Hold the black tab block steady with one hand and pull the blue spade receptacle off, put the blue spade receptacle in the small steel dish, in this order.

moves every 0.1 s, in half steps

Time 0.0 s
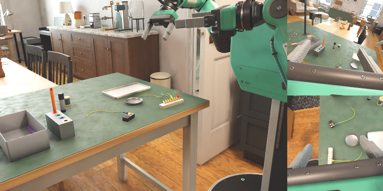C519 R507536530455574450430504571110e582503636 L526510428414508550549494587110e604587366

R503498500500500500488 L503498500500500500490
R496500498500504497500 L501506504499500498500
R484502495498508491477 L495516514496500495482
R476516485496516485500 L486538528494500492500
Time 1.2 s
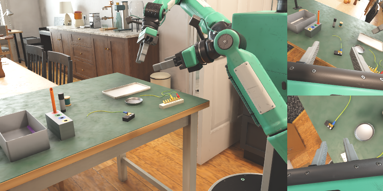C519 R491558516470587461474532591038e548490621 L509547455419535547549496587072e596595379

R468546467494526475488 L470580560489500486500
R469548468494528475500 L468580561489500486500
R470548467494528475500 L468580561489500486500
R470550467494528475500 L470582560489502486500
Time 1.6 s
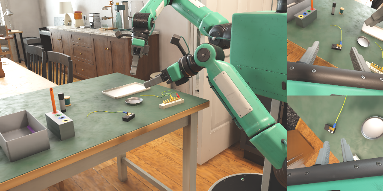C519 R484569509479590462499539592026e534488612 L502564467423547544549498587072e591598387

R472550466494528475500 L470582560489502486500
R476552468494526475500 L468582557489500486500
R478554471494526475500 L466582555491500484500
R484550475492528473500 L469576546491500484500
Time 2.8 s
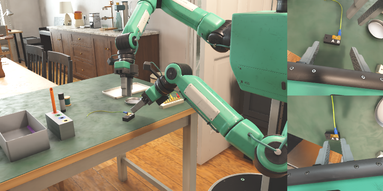C519 R478587500497591459546538581026e515491596 L490592483435567537549500587072e582598403

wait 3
R504496499 L504496499
hold
hold
R502498499500500500491 L502500499500500500492
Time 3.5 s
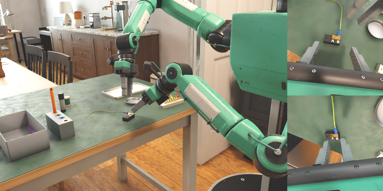C519 R479587500497591459546538581026e516491596 L490591483435567537549500587072e582598402

R500504497 L496508501
R501514494 L487518502500502500500
R500526493 L476532505
R497534490500502500500 L469540508498502501500
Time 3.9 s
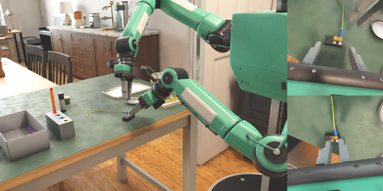C519 R478590499497591459546538581017e514491594 L487595483436567537550500587064e582599403

R498538487 L471536512498502501500
R498536487500504500500 L477526510
R499534486 L486516508501502502500
R500530487 L492508506501502502474
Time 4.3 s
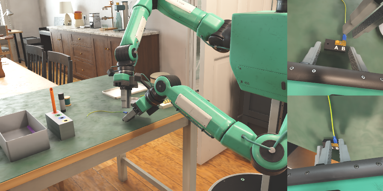C519 R477598496497591459548537580017e509492587 L481602485436567538551500586064e581599406

R502524489
R501518492 L501500502
R501512494
R502506496
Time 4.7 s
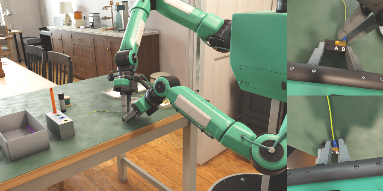C519 R477603494497591459547537580017e506493583 L481602486436567538551500586049e581599407

hold
R502498499
hold
R502498499501500502483
hold
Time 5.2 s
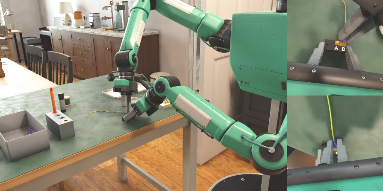C519 R477603494496591460547537580009e506492582 L481602486436567538551500586049e581599407

hold
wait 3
R501498502
R497498502
R492498506e498518514
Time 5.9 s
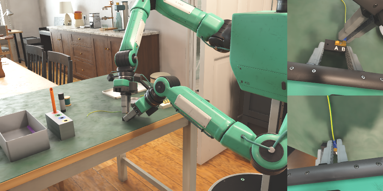C519 R477603494496591460547537580009e506492582 L480602486436566538551500586049e581599407

R487498510
R484498512
R480498513500502503500
R480498513
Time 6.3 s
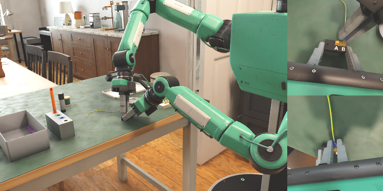C519 R475603495498591458547538580009e506496586 L479602487435566538550500586049e581599408

R481498512
hold
hold
R502496499
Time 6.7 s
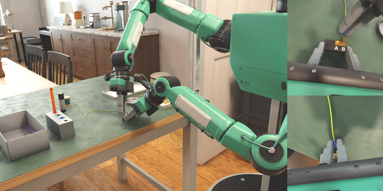C519 R473603497496591459547538580009e506496586 L481602486436566538551500586049e581599407

hold
R503496500 L502498499499500498517
R505490506504496505500
R508478514508490511500
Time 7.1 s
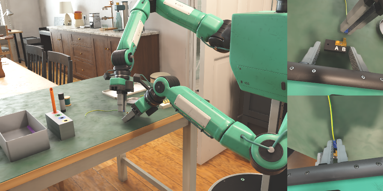C519 R473602498495592461545538581009e507495586 L480603486436567538551500586066e581599407

R513458528513482518500
R519446546517476522500 L503494498
R524452562519474526500 L508486497
R527464570521476524500 L514474492
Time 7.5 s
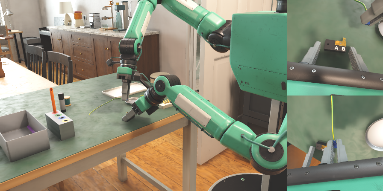C519 R476593508485594469525534591009e516486591 L481601485436567538551500586066e581599406

R528480574521476524500 L525452484
R530492577521474524500 L536432475e502490479
R533502578519474526500 L544422472e499486476
R535510574518476524500e542480523 L545424474
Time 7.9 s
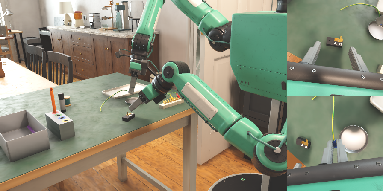C519 R482592524473594478502524597009e527478597 L489588481436567538551500586066e581597402

R532520556517482520500e523498520 L539434476500498500500
R525526534512486513500e502516519 L530450480
R516524515506492508500e491522514 L521466484
R512516503 L514478492
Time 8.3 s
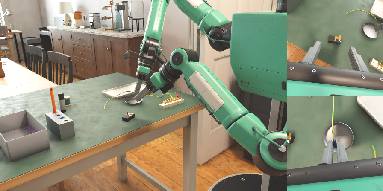C519 R486597530466592481491517598009e530480601 L495578477436567537551500586066e581593398

R508508501 L509488498
hold
hold
hold
R504504499
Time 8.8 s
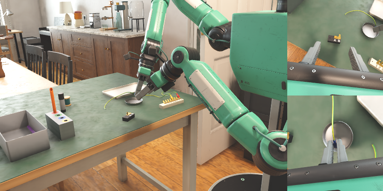C519 R487598530466592481492517598009e529481602 L495577477436567537551500586066e580593398

R504512499
R504520499
R503524500
R503518500
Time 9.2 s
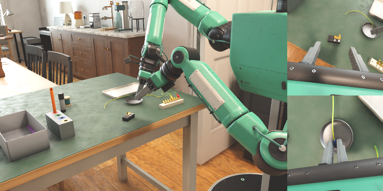C519 R487602530466592481492517598009e527487605 L495577477436567537551500586066e580593398

R503510500e489512498 L503498498
R503502498e492502493
Re495500494
hold
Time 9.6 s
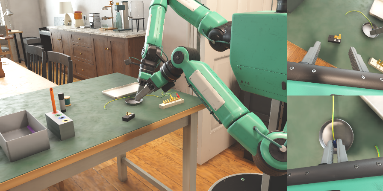C519 R487603530466592481492517598009e526488605 L495578477436567537551500586066e580593397

hold
R503498500500500500510
R503498500500500500508
hold
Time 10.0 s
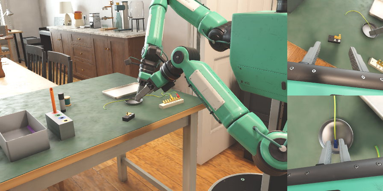C519 R487603530466592481492517598017e526488604 L495577477436567537551500586066e580593397

hold
L503498500
hold
R502496499
R503486500
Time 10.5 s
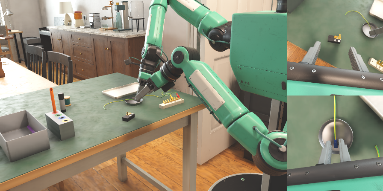C519 R487603530466592481492517598017e526488604 L495578477436567537551500586066e580593398

R506470501
R512444503
R518422507
R523412510e577428492
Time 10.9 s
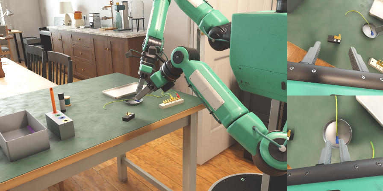C519 R488595531466592481492517598017e534477602 L495578477436567537551500586066e580593398

R526414511e582458519
R524428512e571490534
R519444508e556496528
R514462505e534502519
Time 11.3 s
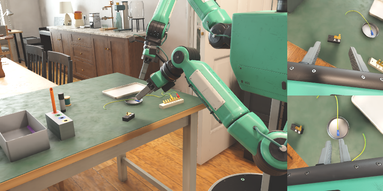C519 R493578534466592481492517598017e550471608 L495578477436567537551500586066e580593398

R508476501e518508517
R506488501e504510512
Re498506504
hold
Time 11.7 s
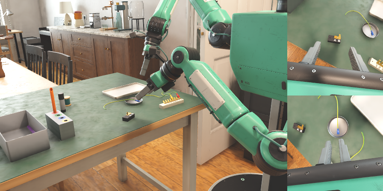C519 R494575534466592481492517598017e553472610 L495577477436567537551500586066e580593398

hold
hold
hold
hold
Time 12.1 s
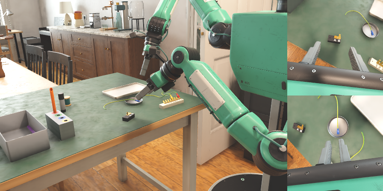C519 R494575534466592481492517598017e553472610 L495578477436567537551500586066e580593398

hold
hold
hold
hold
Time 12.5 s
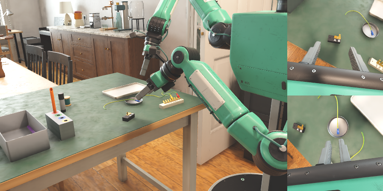C519 R494575534466592481492517598017e553472610 L495578477436567537551500586066e580593398

done
